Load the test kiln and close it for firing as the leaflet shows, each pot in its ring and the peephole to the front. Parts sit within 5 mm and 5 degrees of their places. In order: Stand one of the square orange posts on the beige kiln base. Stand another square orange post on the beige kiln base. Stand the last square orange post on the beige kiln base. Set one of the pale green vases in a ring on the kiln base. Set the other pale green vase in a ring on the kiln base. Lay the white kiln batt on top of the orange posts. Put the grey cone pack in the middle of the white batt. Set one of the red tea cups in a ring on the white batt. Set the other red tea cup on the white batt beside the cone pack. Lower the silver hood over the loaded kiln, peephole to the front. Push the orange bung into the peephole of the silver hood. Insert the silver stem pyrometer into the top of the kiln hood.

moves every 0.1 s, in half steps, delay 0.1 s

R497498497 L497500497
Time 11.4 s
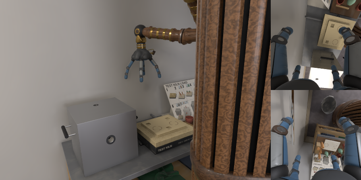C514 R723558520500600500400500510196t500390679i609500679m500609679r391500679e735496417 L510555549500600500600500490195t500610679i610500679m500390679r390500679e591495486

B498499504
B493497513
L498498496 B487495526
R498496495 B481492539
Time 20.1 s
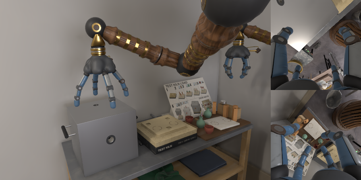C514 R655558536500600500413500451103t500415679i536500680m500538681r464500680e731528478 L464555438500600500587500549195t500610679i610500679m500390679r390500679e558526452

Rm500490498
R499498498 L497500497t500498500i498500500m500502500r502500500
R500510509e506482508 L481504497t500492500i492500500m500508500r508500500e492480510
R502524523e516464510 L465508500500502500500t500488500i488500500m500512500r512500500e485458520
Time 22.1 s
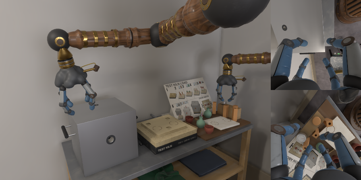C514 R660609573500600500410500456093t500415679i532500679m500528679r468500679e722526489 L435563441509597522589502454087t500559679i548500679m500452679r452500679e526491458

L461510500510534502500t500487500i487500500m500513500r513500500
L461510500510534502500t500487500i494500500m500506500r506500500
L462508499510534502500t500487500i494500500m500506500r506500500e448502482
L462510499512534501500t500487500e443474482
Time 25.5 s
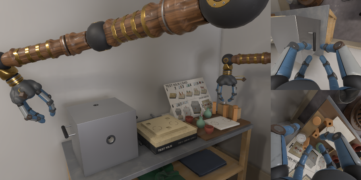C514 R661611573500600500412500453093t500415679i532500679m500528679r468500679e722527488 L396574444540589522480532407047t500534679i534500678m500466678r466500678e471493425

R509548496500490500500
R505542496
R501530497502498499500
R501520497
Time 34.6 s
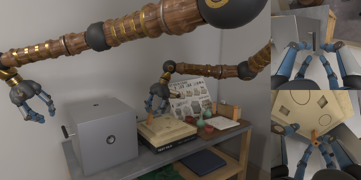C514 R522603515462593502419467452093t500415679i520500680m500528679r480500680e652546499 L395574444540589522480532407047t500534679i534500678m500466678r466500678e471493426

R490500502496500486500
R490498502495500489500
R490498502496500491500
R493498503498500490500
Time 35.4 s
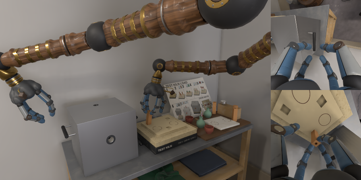C514 R518604517478597497414479453093t500415679i520500680m500528679r480500680e637538503 L395574444540589523480532407047t500534679i534500678m500466678r466500678e471493426

R491500504498500490500
R493502503496500491500e459476501
R496502500498500495500
R500502500
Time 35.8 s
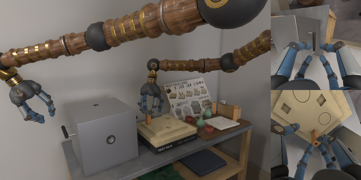C514 R515604518486599494413485454093t500415679i520500680m500528679r480500680e628533503 L395574444540589523480532407047t500534679i534500678m500466678r466500678e471492426

R504504498
hold
hold
hold
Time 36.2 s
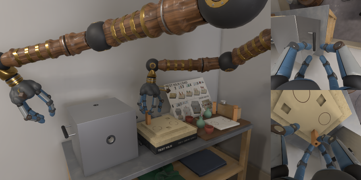C514 R515605517486599494413485454093t500415679i520500680m500528679r480500680e628533503 L395574444540589522480532407047t500534679i534500678m500466678r466500678e471493426

Ri506500500r494500500
hold
Ri506500500
Ri506500500r494500500
Ri506500500r494500500
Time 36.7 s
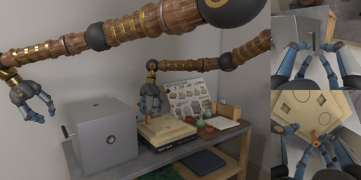C514 R515605517486599494413485454093t500415679i525500679m500528679r475500679e628533503 L395575444540589522481532407047t500534679i534500678m500466678r466500678e471493426

Ri506500500r494500500
hold
hold
hold
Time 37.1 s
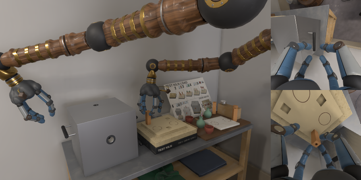C514 R515605517486599494413485454093t500415679i532500679m500528679r469500679e628533503 L395574444540589523480532407047t500534679i534500678m500466678r466500678e471493426

R502482499
R504464498
R504446498
R504438498
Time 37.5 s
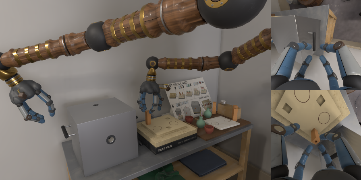C514 R515600517486599494413485454093t500415679i532500679m500528679r468500679e628532504 L395574444540589522480532407047t500534679i534500678m500466678r466500678e471493426

R502444499
R502460499
R504478498
R504492498
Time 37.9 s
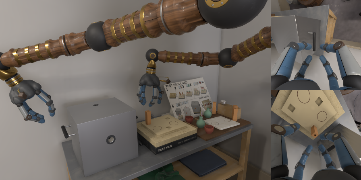C514 R515590517486599494413485454093t500415679i532500679m500528679r468500679e628528506 L395574444540589523480532407047t500534679i534500678m500466678r466500678e471493426

hold
hold
Rt500520501
Rt500517502
Rt500508505
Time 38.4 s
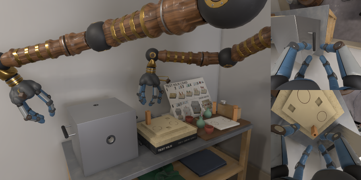C514 R515590517486599494413485454088t500420679i532500679m500528679r468500679e628528506 L395574444540589522480532407047t500534679i534500678m500466678r466500678e471493426

Rt500510503
Rt500518500
Rt500523498
Rt500520497
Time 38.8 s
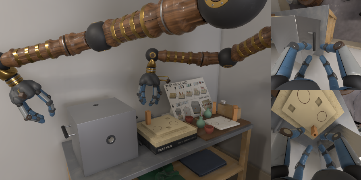C514 R515590517486599494413485454069t500440683i532500679m500528679r468500679e628528506 L395574444540589522480532407047t500534679i534500678m500466678r466500678e471493426

Rt500518497
Rt500517497
Rt500516497
Rt500516496
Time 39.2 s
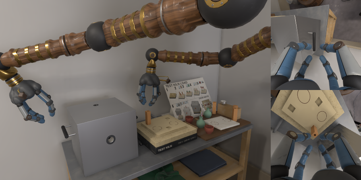C514 R515590517486599494413485454043t500465679i532500679m500528679r468500679e628528506 L395574444540589522480532407047t500534679i534500678m500466678r466500678e471493426

Rt500516495
R504498500t500516494e495492502
R519500509t500516493
R540500519500502500500t500515492
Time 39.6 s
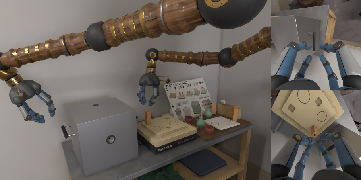C514 R515590518486599494413485454020t500489672i532500679m500528679r468500679e630527507 L395574444540589523480532407047t500534679i534500678m500466678r466500678e471493426

R562504531499510498500t500515492
R580506541499518498500t500514491
R589508546499520498500t500514491e564510506
R592508548500518496500t500515484e564504506
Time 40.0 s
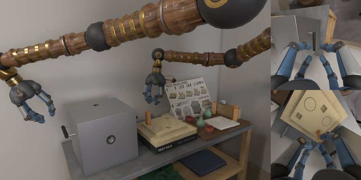C514 R529591525486599495409485462000t500508662i532500679m500528679r468500679e644530508 L395574444540589522480532407047t500534679i534500678m500466678r466500678e471492426

R592508548500518496500t500515485e561506503
R591510547500518496500t500511488
R592510548500516496500t500507491
R592508548498516496500
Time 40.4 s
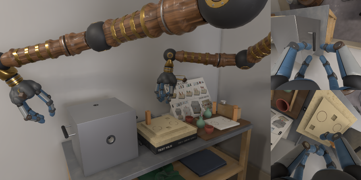C514 R547593535488599497404488473000t500524646i532500679m500528679r468500679e656532508 L395574444540589522481532407047t500534679i534500678m500466678r466500678e471493425

R594508548498518496500t500502496e555502495
R594508548500518496500t500501497e553498496
R592508548500518496500t500501499e549498496
R592508548500516496500
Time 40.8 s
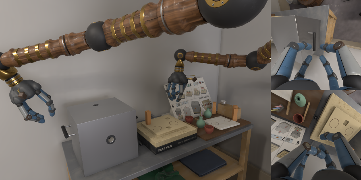C514 R567595546490599498401490486000t500528639i532500679m500528679r468500679e670534506 L395574444540589523480532407047t500534679i534500678m500466678r466500678e471493425

R592508548500516496500t500500501
R591508547500518496500
R589508547500518496500e539494493
R589508547500518496500e537490494
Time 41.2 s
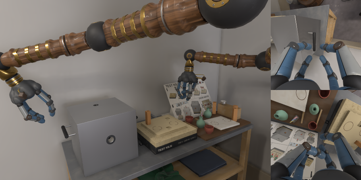C514 R589598558493600499400493501000t500528639i532500679m500528679r468500679e684534503 L395574444540589522480532407047t500534679i534500678m500466678r466500678e471493425

R592508548501516497500e532492494
R592508548501516497500t500500501e530494493
R592508548500518496500e526494495
R591508547500518496500e521492497
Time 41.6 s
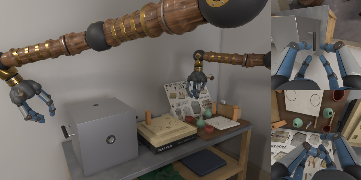C514 R609600570495600500401495514000t500528640i532500679m500528679r468500679e693533501 L395574444540589522480532407047t500534679i534500678m500466678r466500678e471493425

R589506547500518496500e519490498
R591506547501518497500e517488499
R590510545501518497500e513488501
R589510547500518496500e508486503
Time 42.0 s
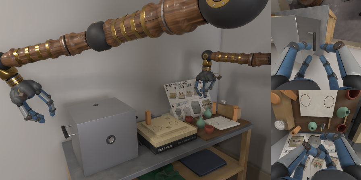C514 R629602581497600500404497527000t500528641i532500679m500528679r468500679e699531500 L395574444540589522480532407047t500534679i534500678m500466678r466500678e471492425

R586514545500518496500e501488508
R578518542502516495500e499488507
R557524529503510497500
R533526514
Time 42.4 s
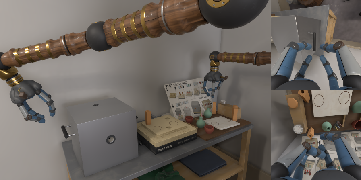C514 R647606591500600499408500539000t500528641i532500679m500528679r468500679e700529500 L396574445540589522480532407047t500534679i534500678m500466678r466500678e471493425

R512516503
hold
hold
hold
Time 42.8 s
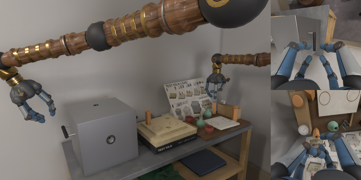C514 R649609592500600500408500540000t500528641i532500679m500528679r468500679e700530500 L396574444540589522480532407047t500534679i534500678m500466678r466500678e471493425

R501498497
hold
R499498498
R497498497
hold
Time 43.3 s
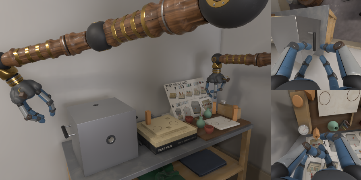C514 R649609592500600500408500540000t500528641i532500679m500528679r468500679e700530500 L396574444540589522480532407047t500534679i534500678m500466678r466500678e471493425

hold
hold
R503512497
R502530495
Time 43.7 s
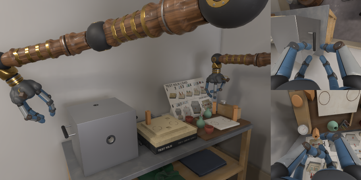C514 R649609592500600500408500540000t500528641i532500679m500528679r468500679e700530500 L396574444540589522480532407047t500534679i534500678m500466678r466500678e471493425

R500544496498500501500
R500548496
R501540497
R501528497
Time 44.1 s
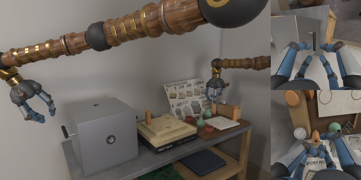C514 R649620592500600499408500540000t500528641i532500679m500528679r468500679e696534499 L396574445540589522480532407047t500534679i534500678m500466678r466500678e471493425

R501520497
R501516497
R501508497
hold
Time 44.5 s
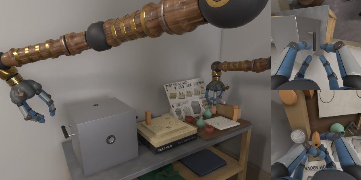C514 R649624592500600499408500540000t500528641i532500679m500528679r468500679e695536499 L396574444540589522480532407047t500534679i534500678m500466678r466500678e471493425

hold
Ri494500500r506500500
hold
Ri494500500r506500500
Ri494500500r507500500
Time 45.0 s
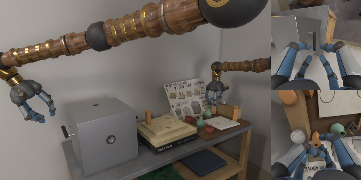C514 R649624592500600499408500540000t500528641i528500680m500528679r473500680e695536499 L396574444540589522480532407047t500534679i534500678m500466678r466500678e471493425

Ri493500499r507500499
Ri492500499r509500498
Ri491500497r510500496
Ri490500497r510500496
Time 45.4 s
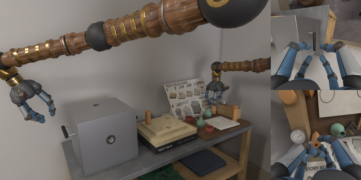C514 R649624592500600499408500540000t500528641i521500680m500528679r480500679e695536499 L396574444540589522480532407047t500534679i534500678m500466678r466500678e471493425

Rt500500499i489500496r510500496
Rt500500498
Rr510500495
Rt500500498
R501496497
R501482497
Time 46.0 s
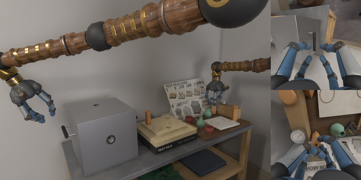C514 R649624592500600499408500540000t500528638i520500680m500528679r480500680e695536499 L396574444540589522480532407047t500534679i534500678m500466678r466500678e471493425

R499464498
R496438495e511474510
R489418490500502500500e516470510
R470412478501504502500e510476508
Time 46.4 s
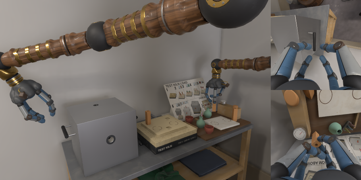C514 R648617591500600500408500540000t500528638i520500680m500528679r480500680e698533499 L396574445540589522480532407047t500534679i534500678m500466678r466500678e471493425

R449420466500508504500e501486508
R432442456498514505500e491500504
R420464450497520508500e481514502
R412482446497520508500e474524496
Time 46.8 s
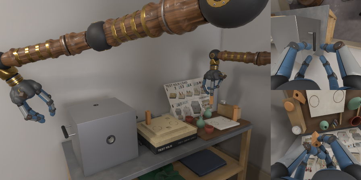C514 R636600584497600501412497547000t500529638i520500680m500528679r480500680e701532498 L396574444540589522480532407047t500534679i534500678m500466678r466500678e471493425

R411492444499518507500e470528496
R411494444499518507500e468528497
R413494443499518507500e466528498
R414496445500518509500e463526497
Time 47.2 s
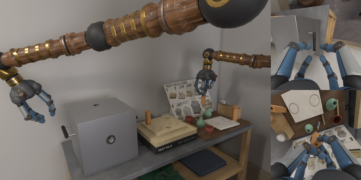C514 R619598573492600501419493558000t500529638i520500680m500528679r480500680e697537497 L395574444540589522480532407047t500534679i534500678m500466678r466500678e471493425

R414496445500518509500e461526496
R411496444500516509500e457526497
R411496444499516507500e455526498
R414496445499518507500e453524499
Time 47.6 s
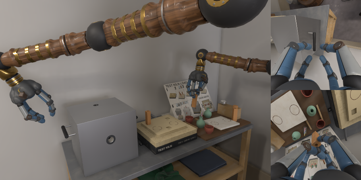C514 R599597561487599503428489569000t500528638i520500680m500528679r480500680e690543495 L396574444540589522480532407047t500534679i534500678m500466678r466500678e471493425

R414494445500518509500e453522497
R414496445500516509500e450522496
R414496445500516509500e448520497
R414496445500518509500e446520498
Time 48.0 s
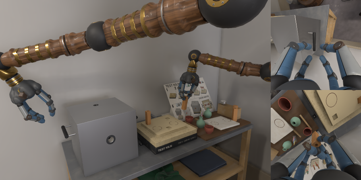C514 R577597548481598504440485579000t500529637i520500680m500528679r480500680e678550494 L395574444540589522480532407047t500534679i534500678m500466678r466500678e471493425

R414496445500518509500e446518496
R416504446500518509500e444520492
R425512451501518508500e449520488
R449522466
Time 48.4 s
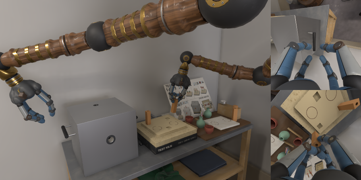C514 R558597536477597507453482587000t500528638i520500680m500528679r480500680e667555492 L395574444540589522480532407047t500534679i534500678m500466678r466500678e471493425

R476528480
R495520494
R501506497499500503500
hold
